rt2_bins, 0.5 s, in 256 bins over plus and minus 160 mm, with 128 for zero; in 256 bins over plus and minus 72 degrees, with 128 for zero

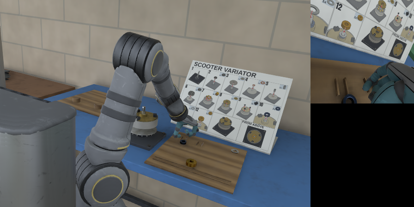R 514 -33 31, 12 13 -98, 72 -70 0, 19, tips 14 17 90, 14 61 91, 5 37 62. Base. Camera -340 -296 456, 86 40 -32, 45 -89 9

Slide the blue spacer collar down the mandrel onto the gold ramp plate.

0 130 130 109 128 128 128 194 128 128 128 128 128 128 128 128 128 128 128 128
